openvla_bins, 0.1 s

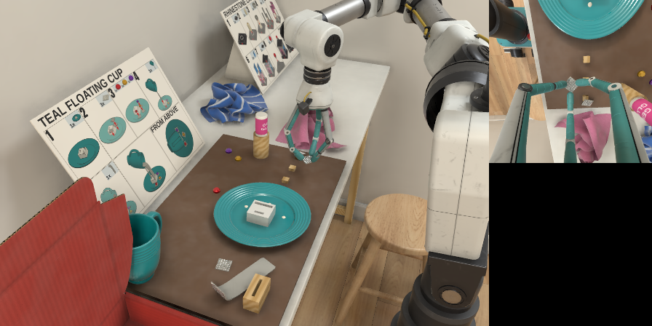R 160 -19 1125, 0 82 57, -57 -47 67, 22, tips 0 -15 199, 17 9 199, -15 8 200. Base. Camera 689, 0 -82 -57

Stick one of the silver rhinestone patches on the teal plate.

115 136 114 128 127 127 10 128 128 128 128 128 128 128 128 128 128 128 128
